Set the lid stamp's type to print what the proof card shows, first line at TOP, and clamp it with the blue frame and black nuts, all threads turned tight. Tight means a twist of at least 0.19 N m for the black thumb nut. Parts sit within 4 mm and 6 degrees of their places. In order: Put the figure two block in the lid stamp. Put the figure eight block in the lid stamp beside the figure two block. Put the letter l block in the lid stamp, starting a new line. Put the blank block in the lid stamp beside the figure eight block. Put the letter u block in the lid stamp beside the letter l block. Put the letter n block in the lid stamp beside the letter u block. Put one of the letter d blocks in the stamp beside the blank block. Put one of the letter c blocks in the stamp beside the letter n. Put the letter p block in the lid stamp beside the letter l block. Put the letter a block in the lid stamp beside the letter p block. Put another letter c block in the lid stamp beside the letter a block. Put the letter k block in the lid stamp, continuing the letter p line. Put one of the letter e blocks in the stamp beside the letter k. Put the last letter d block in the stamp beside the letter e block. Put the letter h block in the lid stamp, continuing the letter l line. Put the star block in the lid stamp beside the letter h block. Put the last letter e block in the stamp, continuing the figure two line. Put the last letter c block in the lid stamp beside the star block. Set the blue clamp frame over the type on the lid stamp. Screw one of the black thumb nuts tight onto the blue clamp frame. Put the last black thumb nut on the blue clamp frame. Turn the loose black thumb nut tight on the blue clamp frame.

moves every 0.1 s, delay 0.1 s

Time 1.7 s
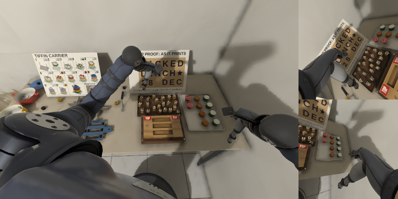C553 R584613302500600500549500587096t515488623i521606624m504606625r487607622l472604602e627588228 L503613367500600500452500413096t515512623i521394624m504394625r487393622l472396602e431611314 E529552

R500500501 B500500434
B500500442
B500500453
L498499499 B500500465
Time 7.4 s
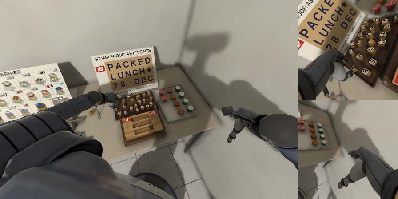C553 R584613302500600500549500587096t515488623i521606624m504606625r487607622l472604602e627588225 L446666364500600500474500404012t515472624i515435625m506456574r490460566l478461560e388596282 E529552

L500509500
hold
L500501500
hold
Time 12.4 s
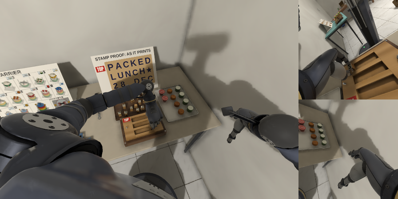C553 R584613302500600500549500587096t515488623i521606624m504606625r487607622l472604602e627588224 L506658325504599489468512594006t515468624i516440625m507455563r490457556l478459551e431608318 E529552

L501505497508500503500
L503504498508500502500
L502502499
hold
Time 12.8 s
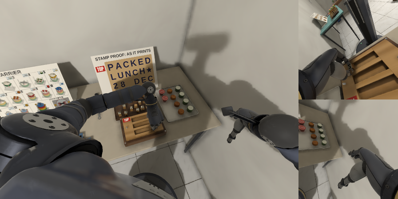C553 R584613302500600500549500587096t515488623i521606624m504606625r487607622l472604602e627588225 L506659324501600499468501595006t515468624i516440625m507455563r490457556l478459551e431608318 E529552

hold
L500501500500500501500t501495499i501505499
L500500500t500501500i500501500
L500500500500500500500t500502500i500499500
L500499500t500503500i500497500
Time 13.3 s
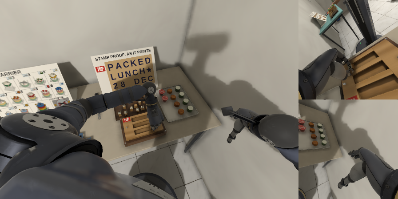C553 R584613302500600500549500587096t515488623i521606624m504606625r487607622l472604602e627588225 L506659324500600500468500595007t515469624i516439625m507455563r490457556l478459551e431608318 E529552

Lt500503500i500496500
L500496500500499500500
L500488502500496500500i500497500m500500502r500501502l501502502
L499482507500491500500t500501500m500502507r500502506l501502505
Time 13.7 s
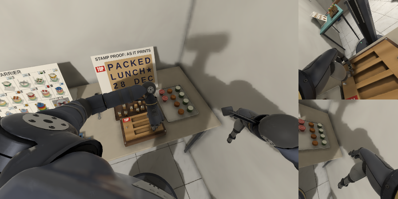C553 R584613302500600500549500587096t515488623i521606624m504606625r487607622l472604602e627588224 L506658324500600500467500594012t515472624i516435625m507455563r490457556l478459551e430608318 E529552

L497484516500478500500t500501500i500498500m500501508r500502504l501502505
L494489525500466500500i500501500m500501509r500502508l500501507
L493494530500460500500t500496500i500505499m500500505r500501505l500500504
L493497531500458500500t500499501i499501500m500500503r500501504l500500503
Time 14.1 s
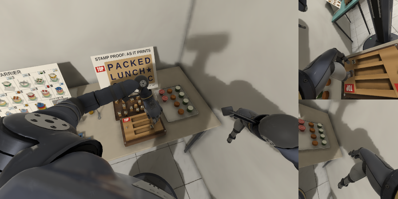C553 R584613302500600500549500587096t515488623i521606624m504606625r487607622l472604602e627588224 L504652332500600500434500575013t515473624i516434625m507457572r490460563l479461558e424605317 E529552

L493498530500458500500t500497500i500503499r500500501
L494499530500458500500t500501500i500498500r500500501
L494500530500458500500t500501500
L494500530500458500500
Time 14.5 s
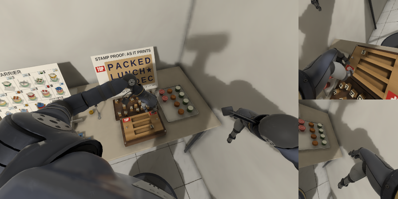C553 R584613302500600500549500587096t515488623i521606624m504606625r487607622l472604602e627588224 L502651345500600499403500522010t515471624i516435625m507457574r490460566l479461560e414603312 E529552

L493500531501458500500
L494500530501458500500
L494500530501459500500
L495501530500459500500
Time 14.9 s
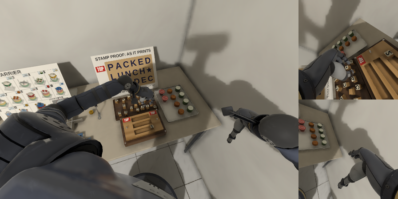C553 R584613302500600500549500587096t515488623i521606624m504606625r487607622l472604602e627588224 L499651359500600499408500461011t515472624i516434625m507457574r490460566l479461560e410603308 E529552

L494502530500458500500
L494502530500457501500
L494502530500457501500
L494503530500458501500
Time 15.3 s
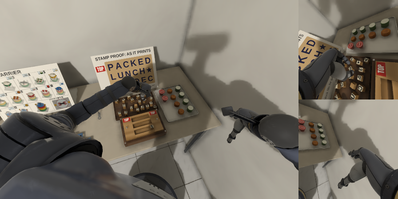C553 R584613302500600500549500587096t515488623i521606624m504606625r487607622l472604602e627588224 L496652372501600499448500415011t515472624i516434625m507457574r490460566l479461560e416611305 E529552

L494505530500458501500
L495507531500458501500
L495510530500458502500
L495514528500459502500
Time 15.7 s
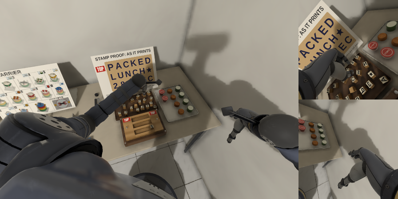C553 R584613302500600500549500587096t515488623i521606624m504606625r487607622l472604602e627588225 L493654385501600500507499400011t515472624i516434625m507457574r490460566l479461560e433619305 E529552

L497520523500466501500
L498524516500476501500
L499516508500488501500
L500505502500496501500
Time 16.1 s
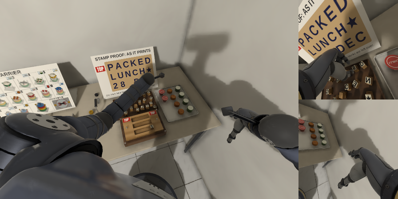C553 R584613302500600500549500587096t515488623i521606624m504606625r487607622l472604602e626588224 L491663394501600500549499413011t515472624i516434625m507457574r490460566l479461560e451620309 E529552

hold
L500500499
L500502500
L500508500
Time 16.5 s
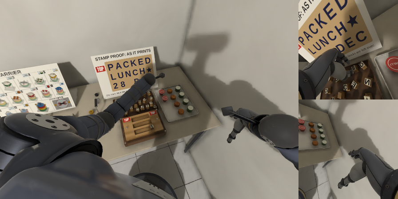C553 R584613302500600500549500587096t515488623i521606624m504606625r487607622l472604602e627588225 L491663394500600500550500414011t515472624i516434625m507457574r490460566l479461560e453620310 E529552

L501515499
L500517499
L500514499
L500509500
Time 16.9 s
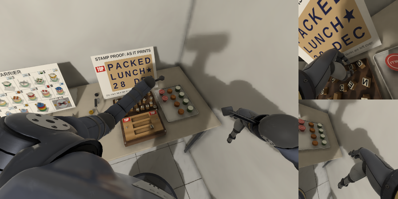C553 R584613302500600500549500587096t515488623i521606624m504606625r487607622l472604602e627588224 L491669394500600500550500414011t515472624i516434625m507457574r490460566l479461560e454621308 E529552

L501504500
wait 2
L500500500
hold
Lt500496500i500502500
L500501500t500495500i500503500
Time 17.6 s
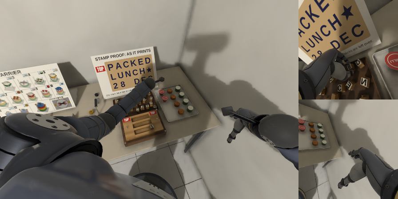C553 R584613302500600500549500587096t515488623i521606624m504606625r487607622l472604602e627588224 L492671394500600500550500414011t515472624i516434625m507457574r490460566l479461560e454621308 E529552

Lt500495500
Lt500496500i500503500
L500498500t500500499i500499500
L500490500t500496499i500504499r500500499l500500499
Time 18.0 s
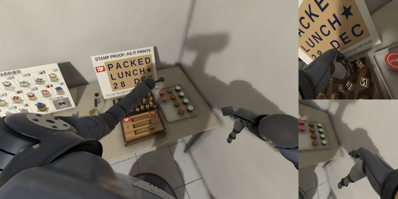C553 R584613302500600500549500587096t515488623i521606624m504606625r487607622l472604602e627588224 L492671394500600500550500414006t515467625i516436625m507457574r490460566l479461560e454621308 E529552

L500479499500502500500t501492497i501508497m500500497r500500497l501500497
L500464493501509500500t501489497i501511497
L501454486501518500500t501490497m500500497r500500497l501499497e471498499
L501460478501529500500m500500497r500500497l501499497
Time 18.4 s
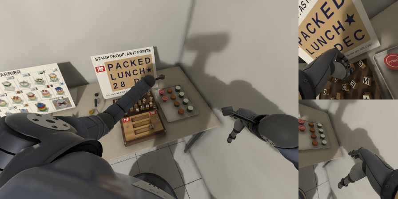C553 R584613302500600500549500587096t515488623i521606624m504606625r487607622l472604602e626588224 L492662393500600500545500411004t515466624i515438625m507456572r490460564l479461557e451621308 E529552

L502474472501537500500m500500497r500500497
L503486470501540500500m500500497r500500497l500500498
L504492470501541500500m500500497r500500497l500500498
L504496470501541500500
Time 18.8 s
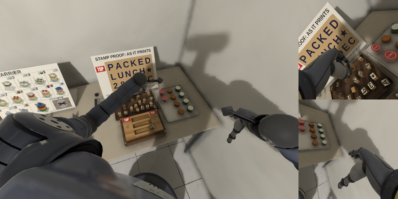C553 R584613302500600500549500587096t515488623i521606624m504606625r487607622l472604602e627588225 L493649382500600502498502400004t515466624i515438625m507456568r490460560l479460554e433619305 E529552

L503498470501541499500m500500497r500499498l500499498
L503499470501541498500
L503500470500541498500m500500497
L503500470500541498500m500499498r499499499l500499499
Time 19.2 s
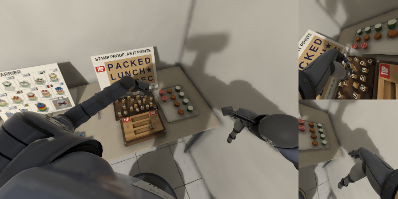C553 R584613302500600500549500587096t515488623i521606624m504606625r487607622l472604602e627588224 L495648369502600504441504419004t515466624i515438625m507456565r490459558l479459552e414611302 E529552

L503501471500541498500
L503501471500541498500
L503500472500541498500t500491497r500499499
L503500472500541498500
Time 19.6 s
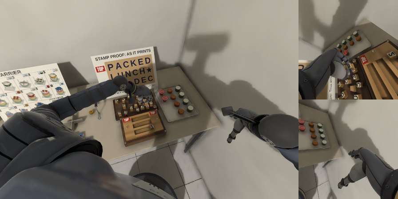C553 R584613302500600500549500587096t515488623i521606624m504606625r487607622l472604602e627588224 L496648356505600502406506468005t515466624i515438625m507455563r490459557l478458551e404600306 E529552

L503500472500541498500
L504501471499541498500
L504501471498540498500
L504501471498540498500
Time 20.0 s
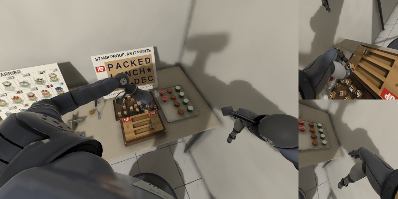C553 R584613302500600500549500587096t515488623i521606624m504606625r487607622l472604602e627588224 L498648344508600498404508527005t515466624i515438625m507455563r490458556l478458551e407598310 E529552

L504502472499541499500
L504503472499541499500
L504504472498539499500
L504506476498533500500
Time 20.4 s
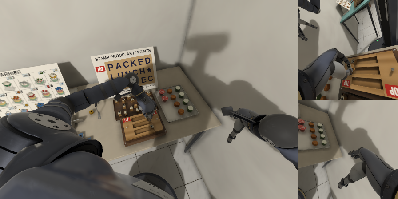C553 R584613302500600500549500587096t515488623i521606624m504606625r487607622l472604602e627588224 L499649331507599492437511577005t515466624i515438625m507455563r490458556l478458551e417602316 E529552

L503507483499525500500
L502504491500514500500
hold
L500500500
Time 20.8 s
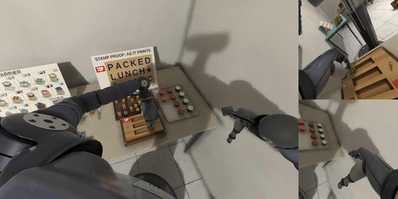C553 R584613302500600500549500587096t515488623i521606624m504606625r487607622l472604602e626588224 L500651323504599489470512595005t515466624i515438625m507455563r490458556l478458551e425604319 E529552

hold
L500501500
L500507500499498500500
L500513501
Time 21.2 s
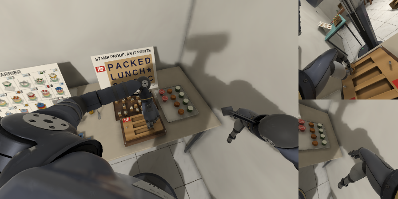C553 R584613302500600500549500587096t515488623i521606624m504606625r487607622l472604602e627588224 L501651323504599489470512595005t515466624i515438625m507455563r490458556l478458551e426605319 E529552

L499514501500498501500
L499512500
L499508500500500500500
L500504501501500500500
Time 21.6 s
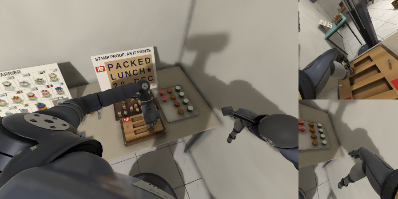C553 R584613302500600500549500587096t515488623i521606624m504606625r487607622l472604602e627588224 L500657323503599488468512594005t515466624i515438625m507455563r490458556l478458551e426606317 E529552

L500503500504500501500
L501504498506500502500
L502505498507500502500
L503505498507500502500
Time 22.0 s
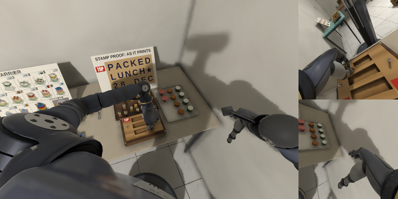C553 R584613302500600500549500587096t515488623i521606624m504606625r487607622l472604602e627588225 L500659323502600493468508594004t515466624i515438625m507455563r490458556l478458551e426606317 E529552

L502503499505500501500
hold
hold
L500499500t501493498i501507498r500499500
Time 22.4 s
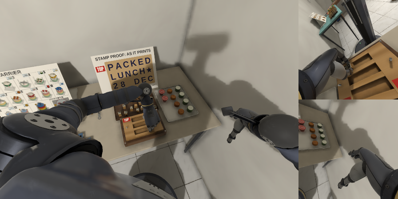C553 R584613302500600500549500587096t515488623i521606624m504606625r487607622l472604602e627588225 L501660323500600500468500595005t515466624i515438625m507455563r490458556l478458551e426606317 E529552

Lt500498499i500502499
L500499500t500501500i500499500r500501500
L500498500t500502500i500498500r500501500
Lt500503500i500497500
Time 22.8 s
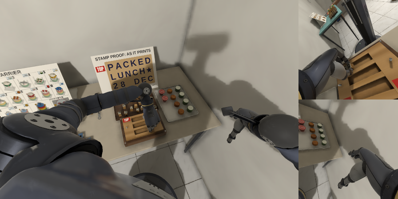C553 R584613302500600500549500587096t515488623i521606624m504606625r487607622l472604602e627588224 L501660323500600500468500595006t515467624i515437625m507455563r490458556l478458551e426606317 E529552

L499496500
L498489502500498500500t500504500m500500502r500500501l500501501
L496482507500494500500m500501506r500502503l501502503
L488482523500482500500t501503501i500499501r500501506l501502505
